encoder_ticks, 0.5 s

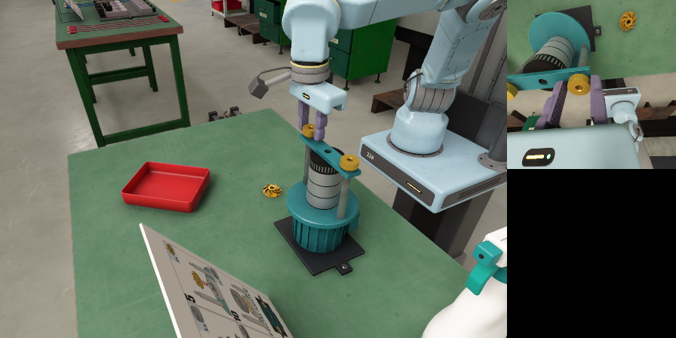R joints -51 39 -62 79 4 99 134, 579 153 1059, -1 1 -100, 9 -100 -1, 36. Torso joints 453. Camera 901 626 1364, -33 -74 -58, -90 43 -2
1468,2495,1341,2948,2099,3172,3577,36,453

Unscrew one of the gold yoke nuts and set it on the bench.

1407,2559,1194,2965,2162,3243,3848,0,452
